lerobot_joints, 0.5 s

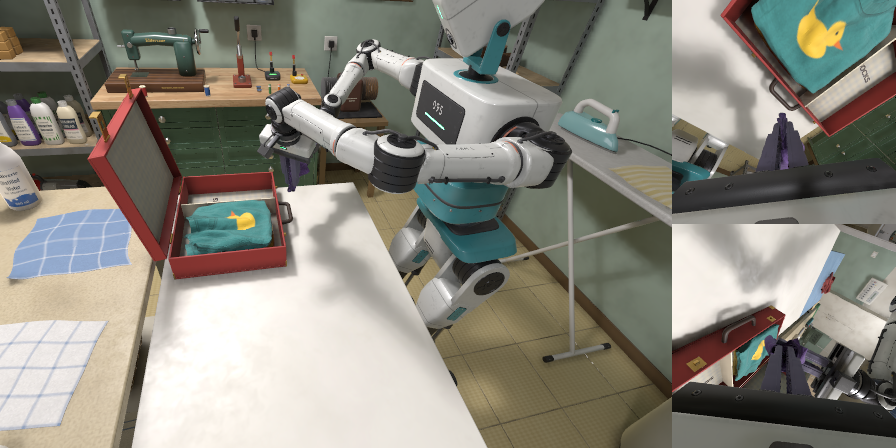R joints 94 79 -117 128 151 -5 170, 453 -130 176, 52 78 -34, -15 48 87, 9. L joints 93 4 -90 67 -72 78 117, 484 -97 154, -12 -33 -94, 83 -55 9, 10. Torso joints 345. Base. Camera 618 729 681, -24 -74 -63, -96 26 7
{"right_j1.pos": 94.0, "right_j2.pos": 78.8, "right_j3.pos": -117.2, "right_j4.pos": 128.1, "right_j5.pos": 150.6, "right_j6.pos": -4.9, "right_j7.pos": 170.5, "right_grip.pos": 7, "left_j1.pos": 93.5, "left_j2.pos": 4.5, "left_j3.pos": -90.2, "left_j4.pos": 67.4, "left_j5.pos": -71.7, "left_j6.pos": 77.6, "left_j7.pos": 116.9, "left_grip.pos": 8, "t1.pos": 344.6, "forward.pos": 0.0, "left.pos": 0.0, "turn_left.pos": 0.0}

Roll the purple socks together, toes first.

{"right_j1.pos": 95.3, "right_j2.pos": 80.8, "right_j3.pos": -118.1, "right_j4.pos": 128.8, "right_j5.pos": 149.8, "right_j6.pos": -6.4, "right_j7.pos": 170.9, "right_grip.pos": 7, "left_j1.pos": 93.5, "left_j2.pos": 4.4, "left_j3.pos": -90.2, "left_j4.pos": 67.3, "left_j5.pos": -71.7, "left_j6.pos": 77.6, "left_j7.pos": 116.9, "left_grip.pos": 6, "t1.pos": 344.6, "forward.pos": 0.0, "left.pos": 0.0, "turn_left.pos": 0.0}
